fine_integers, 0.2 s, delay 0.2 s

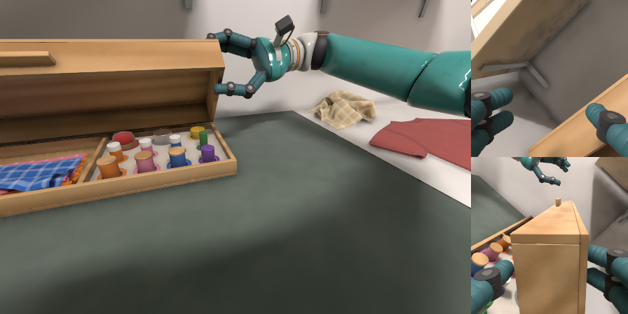R 562 -163 163, 1 99 -10, 72 7 69, 64, tips 0 -42 146, 12 39 146, -12 39 147. L 506 256 250, 97 -4 25, 15 -70 -70, 66, tips 0 42 146, 12 -41 147, -12 -41 147. Base. Head -24 30. Camera 183 -37 210, 79 -35 -50, -41 -91 0
56230,-16324,16270,-8022,-18462,-16689,6374,0,-4153,14575,1151,3921,14638,-1152,3939,14657,50616,25578,25001,-14899,6723,-19578,6573,0,4197,14551,1152,-4080,14663,-1152,-4093,14669,0,0,0,-4179,5239

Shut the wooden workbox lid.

54295,-16094,14869,-6768,-19863,-17490,6470,0,-4172,14574,1151,3991,14684,-1151,3952,14681,50616,25580,25002,-14901,6719,-19576,6622,0,4244,14540,1152,-4131,14662,-1151,-4126,14671,18,-7,-3,-4177,5239
